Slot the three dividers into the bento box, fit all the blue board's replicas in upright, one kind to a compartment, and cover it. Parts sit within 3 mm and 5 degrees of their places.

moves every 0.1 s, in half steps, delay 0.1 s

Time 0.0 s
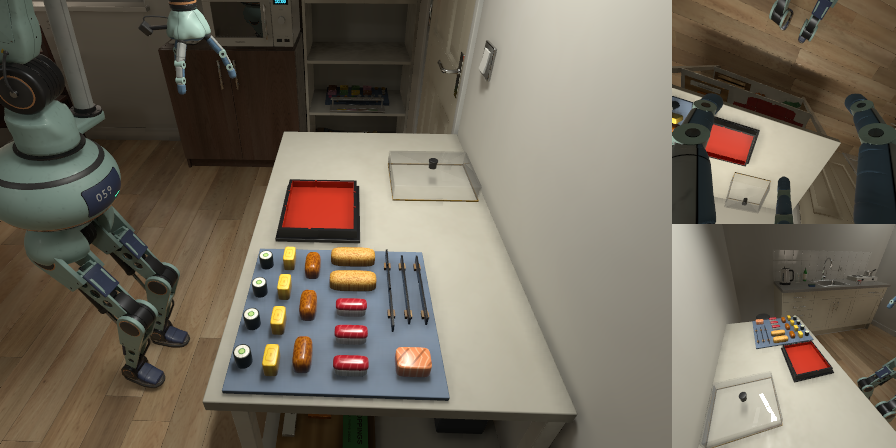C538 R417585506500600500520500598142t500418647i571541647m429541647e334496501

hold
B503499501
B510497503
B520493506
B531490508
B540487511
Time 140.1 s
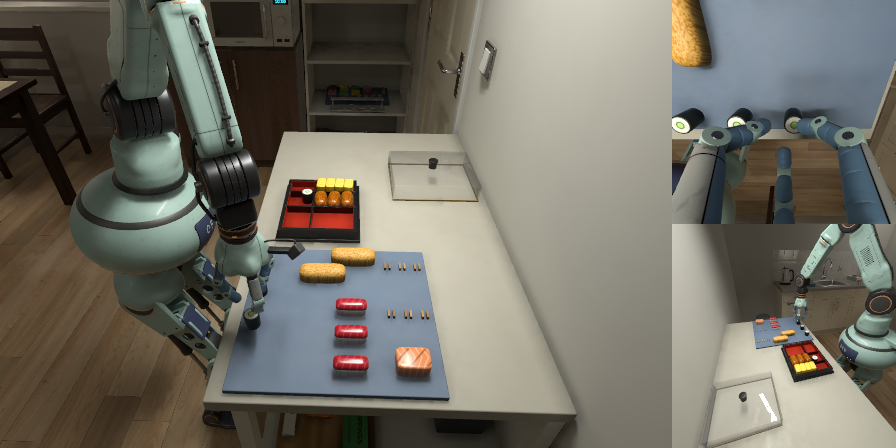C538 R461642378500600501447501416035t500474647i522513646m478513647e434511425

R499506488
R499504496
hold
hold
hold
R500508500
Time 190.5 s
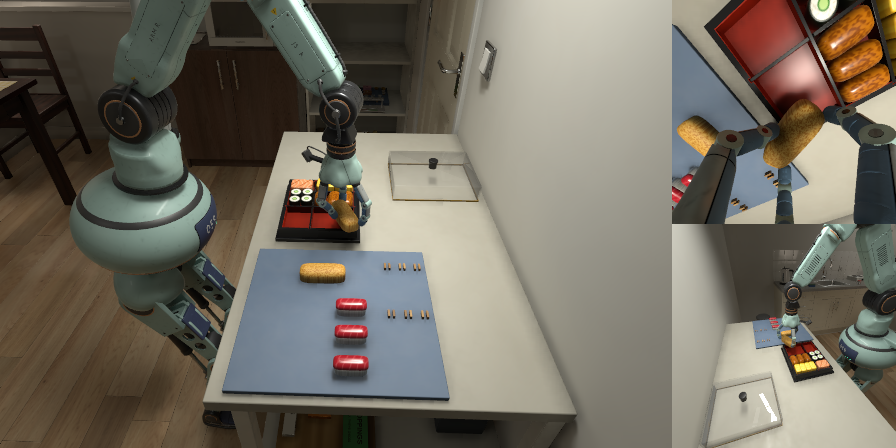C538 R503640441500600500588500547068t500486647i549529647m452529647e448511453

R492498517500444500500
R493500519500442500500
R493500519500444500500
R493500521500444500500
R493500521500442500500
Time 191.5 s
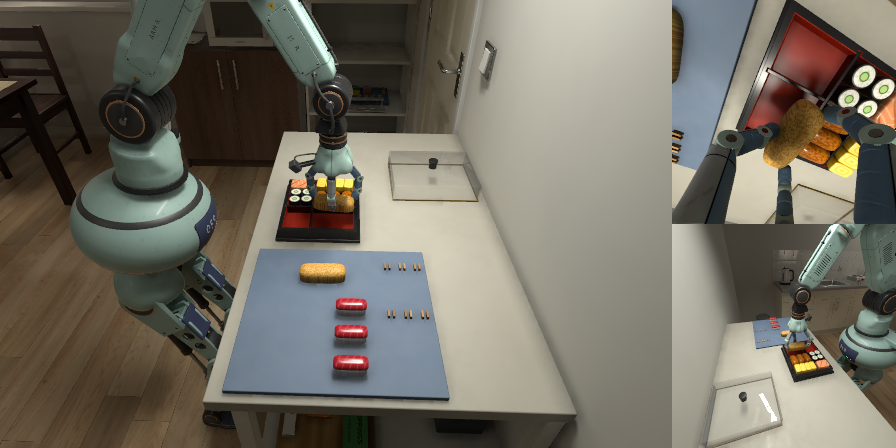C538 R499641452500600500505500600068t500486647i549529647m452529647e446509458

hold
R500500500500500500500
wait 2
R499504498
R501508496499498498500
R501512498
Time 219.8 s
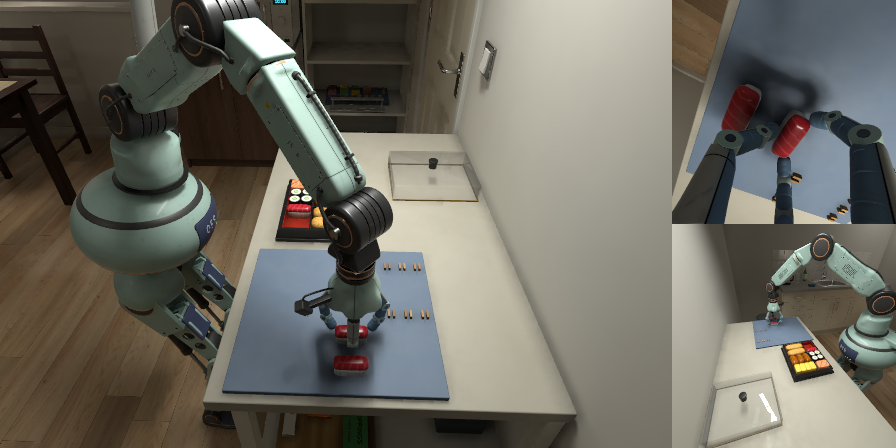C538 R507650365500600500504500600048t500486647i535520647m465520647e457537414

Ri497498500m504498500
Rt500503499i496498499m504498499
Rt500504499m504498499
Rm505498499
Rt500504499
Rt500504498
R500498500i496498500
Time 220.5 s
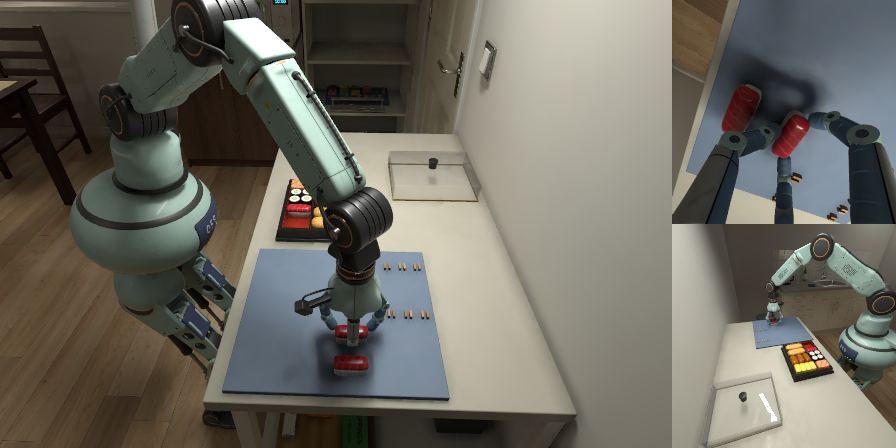C538 R507650365500600500504500600044t500488647i534520647m467520647e457537414

R500486500
R500472500
R501462502
R499460504
R495464514
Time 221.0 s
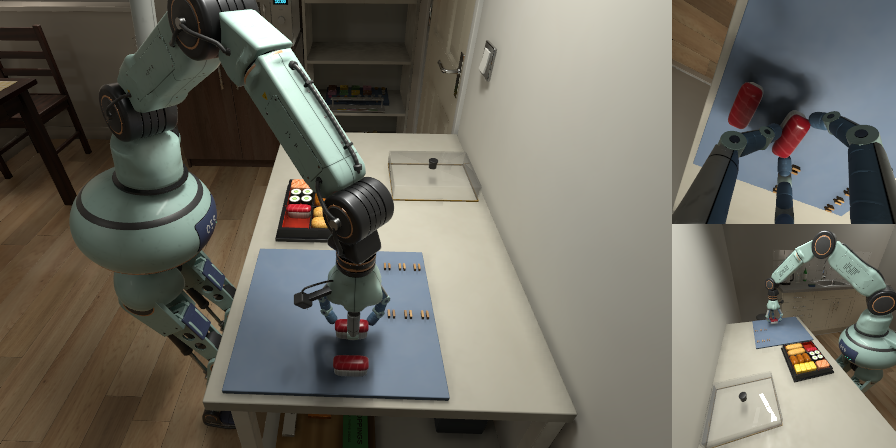C538 R507645365500600500504500600044t500489647i535520647m467520647e456534415

R492472523
R487484535
R483494546
R479498560
R476498573
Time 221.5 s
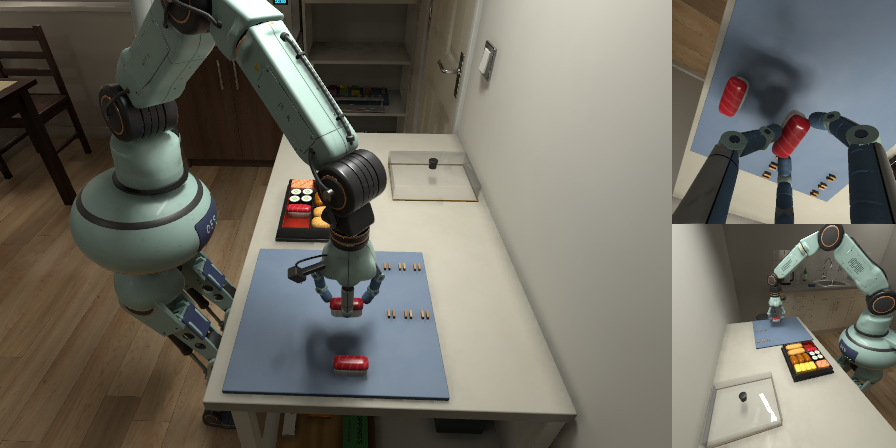C538 R505639372500600500504500600044t500489647i535520647m467520647e452527421

R469498585
R465500594
R465500599
R466500596
R465500599
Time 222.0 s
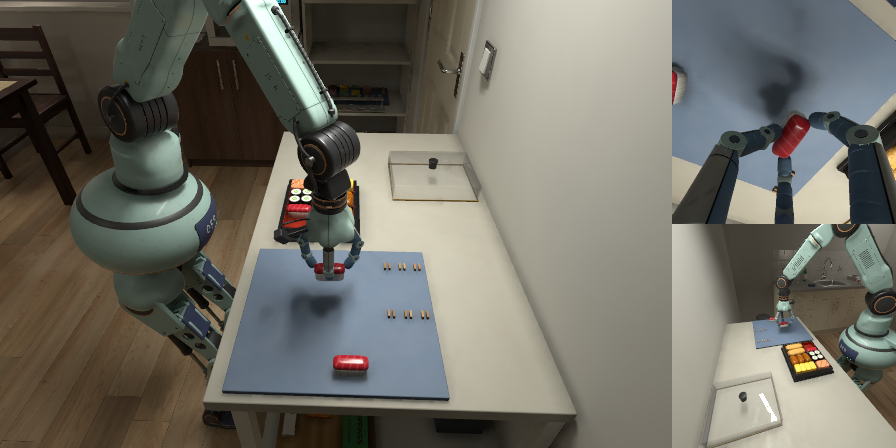C538 R497639396500600499504501600044t500489647i535520647m467520647e447515434

R465500599
R465500599
R464500597
R464500597
R467498594
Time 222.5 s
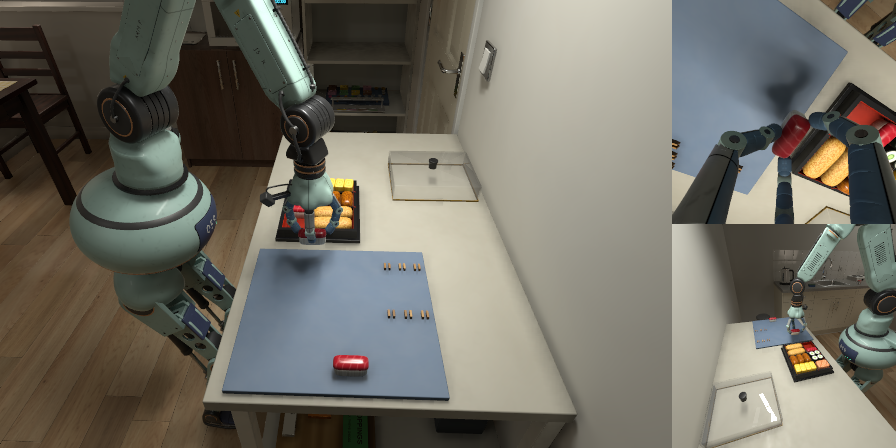C538 R487639423500600499504501600044t500489647i535520647m467520647e440507447

R471500585
R474500571
R480500555
R483502546
R489506534
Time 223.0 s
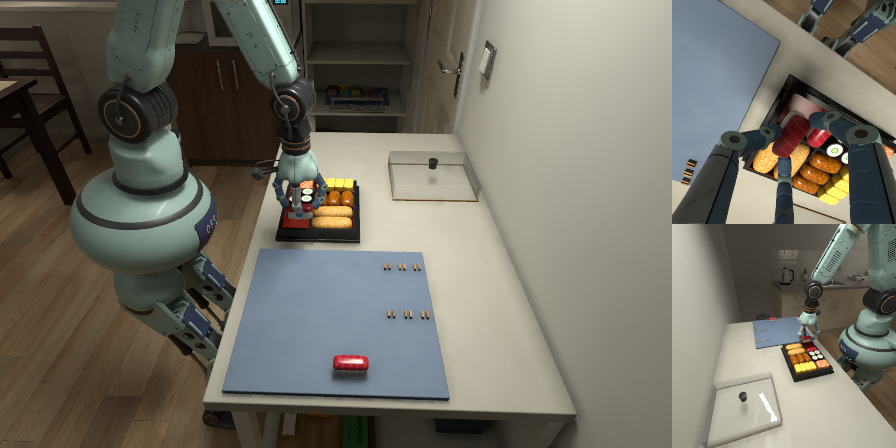C538 R479639444500600499504501600044t500489647i535520647m467520647e434503456

R492508523
hold
R499502502
R500500500
hold
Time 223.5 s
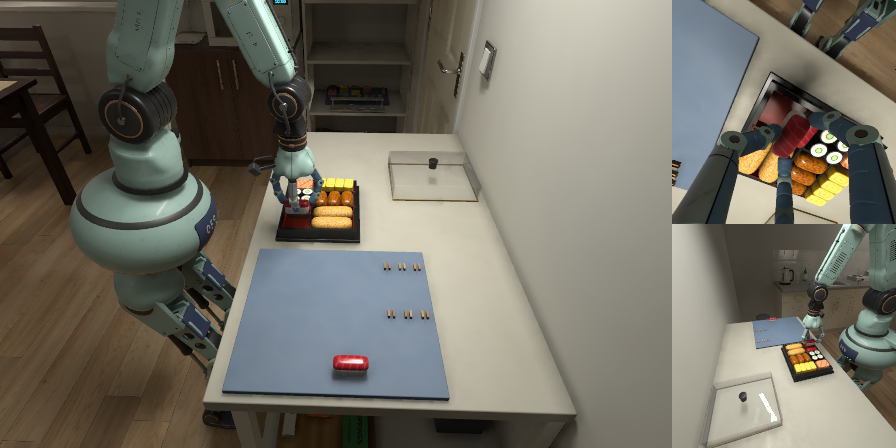C538 R478640449500600500504500600044t500489647i535520647m467520647e434503458

hold
R499504498504500499500
R501508498506502500500
R501514498
R500516500502502501500
R498516501
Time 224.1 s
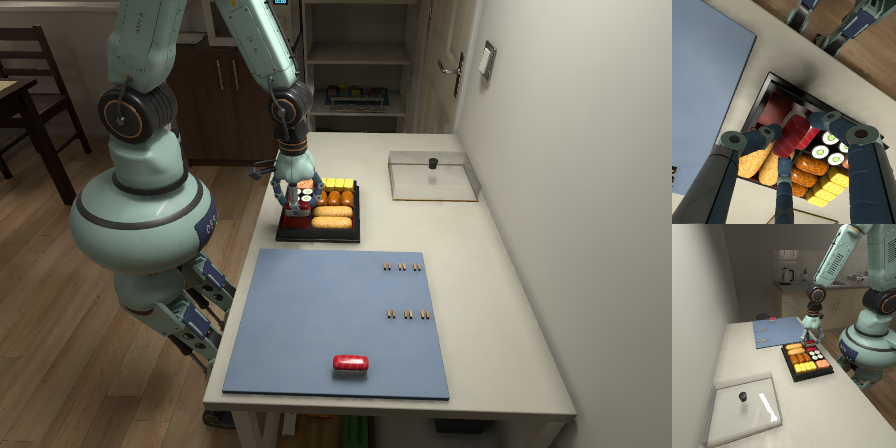C538 R478643449499600503505497600044t500489647i535520647m467520647e436504457

R500514500
R501514502
R501512502
R501512502
R499510502
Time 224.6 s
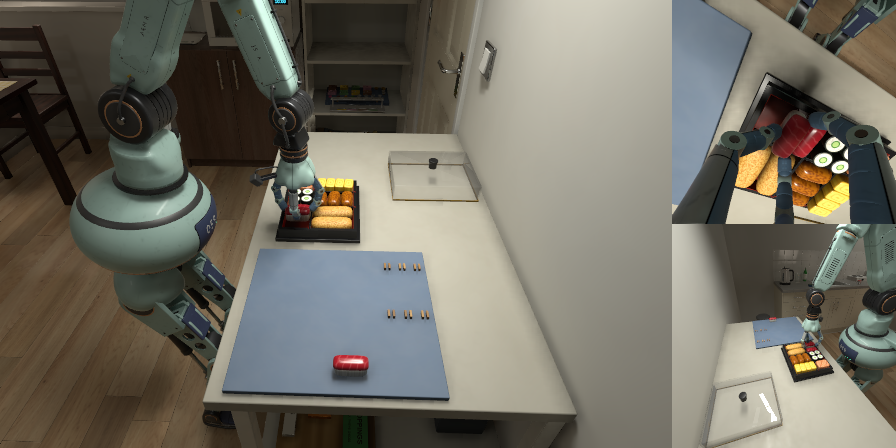C538 R478646449499600503505497600044t500489647i535520647m467520647e440506456

R499508502
hold
R500502500
Rt500499500
hold
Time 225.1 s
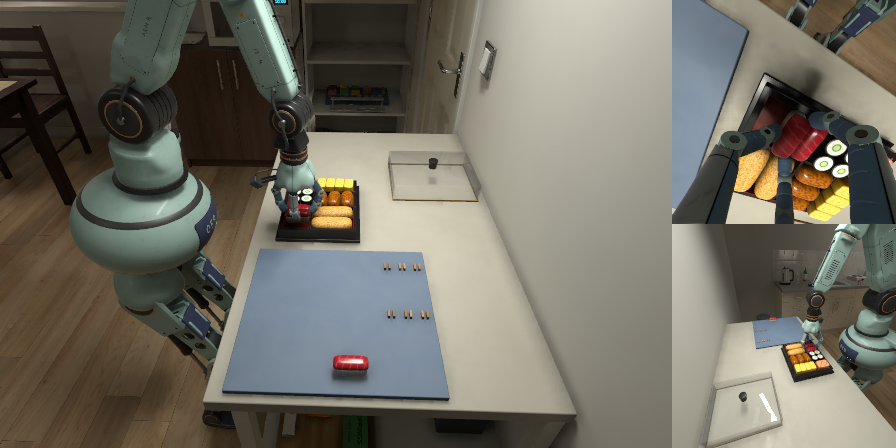C538 R478648450499600503505497600044t500489647i535520647m467520647e441507456

Rt500499500
Rt500498499i504502500m497502500
Ri504503500
Rt500498499m497503500
Rt500497500i504503500m497503500
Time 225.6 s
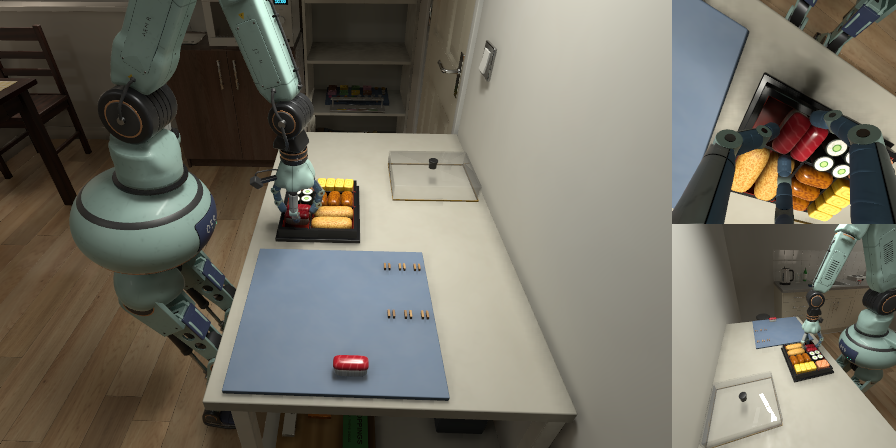C538 R478648450499600503505497600049t500485646i537521647m466520647e441507456

Rt500497501i502501500m496503501
hold
Rm495501500
Rm495501500
Rm495500500
hold
Rm496500501
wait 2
R502488499m495501501
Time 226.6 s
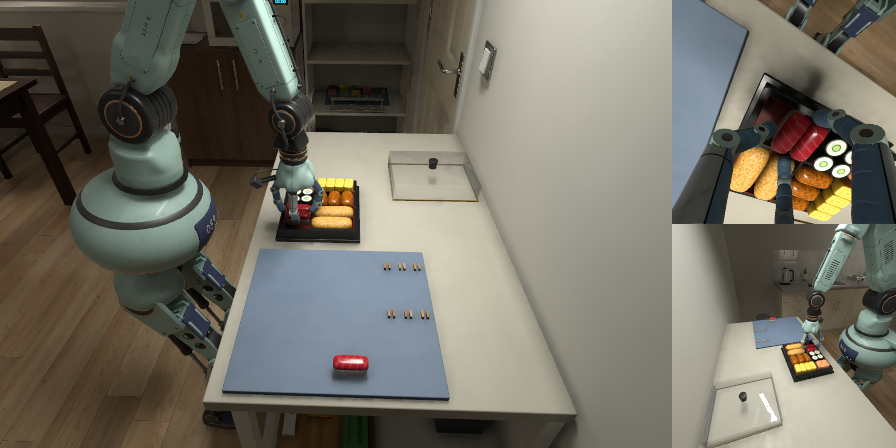C538 R477648450499600503505497600054t500482647i540523647m465521647e441507456

R501474498
R503472489m499501500
R508478475m502500500
R514488459i501501500m502500499
R518496443i501501499
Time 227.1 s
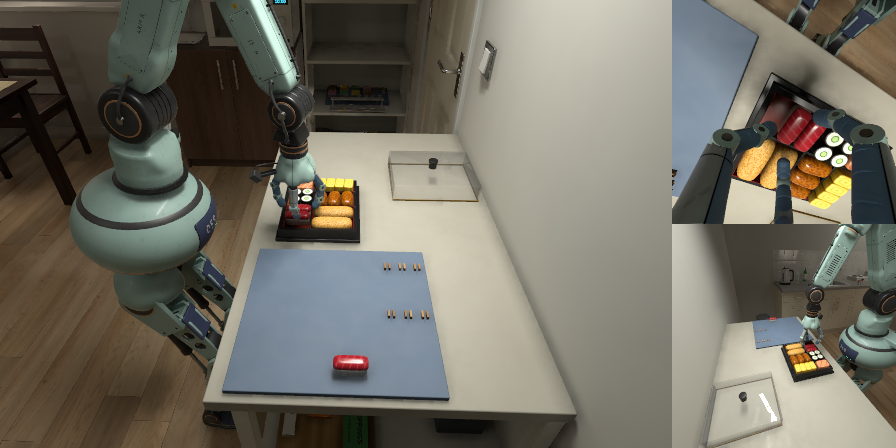C538 R478642447499600503505497600056t500482647i540523647m461522648e437504456

R522500428
R525500415498498499500t500501500
R528500403
R527500401
R530500398
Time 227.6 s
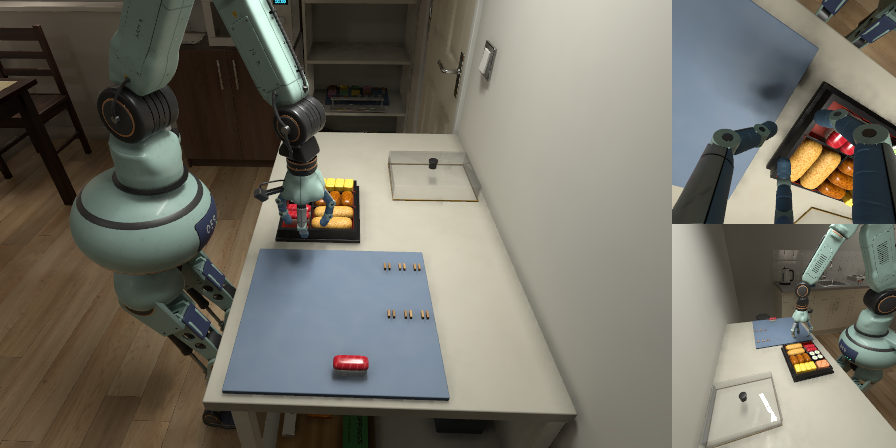C538 R484642427500600503504497600056t500483647i540523646m462522647e441508447

R530500398498498501500
R530500397
R529500401496498499500
R529500401
R530500398
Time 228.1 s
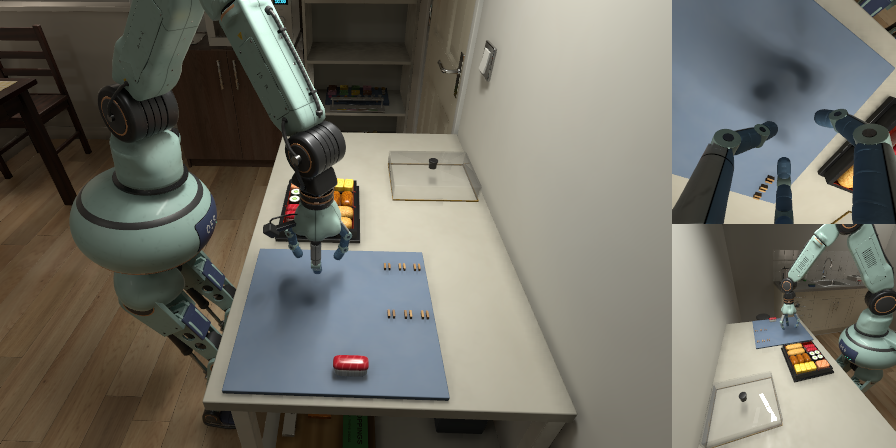C538 R492642399499600502503498600056t500483647i541523646m462522647e446515434

R530502398
R529500401498498499500
R529500401
R528500405
R526502414
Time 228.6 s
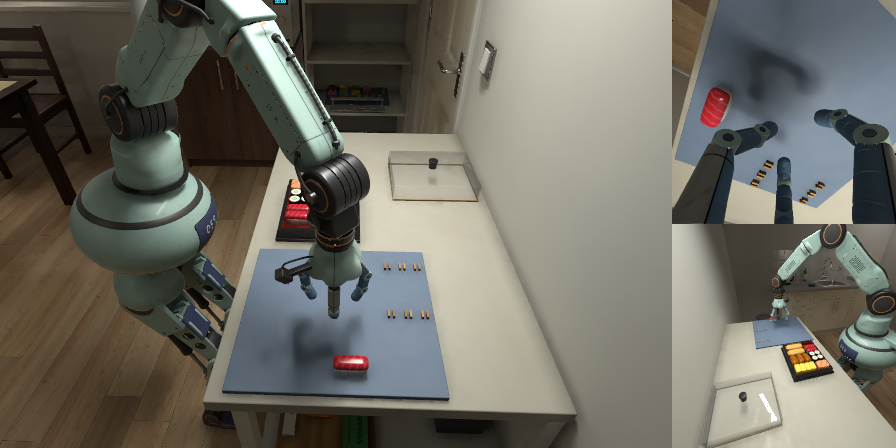C538 R500642371500600501502499600056t500483647i541523646m462522647e451527419

R521500426498500499500
R519500439
R514502451
R511508466
R509510479
